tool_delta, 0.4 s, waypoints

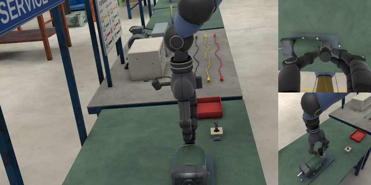R 68 520 989, 0 100 0, 16 0 99, 41, tips 0 -32 177, 15 31 178, -15 31 178. Base. Camera 667, -5 37 93, 99 14 0

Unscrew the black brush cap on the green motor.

R501501500499500596501t500500500i500500500 B500500500
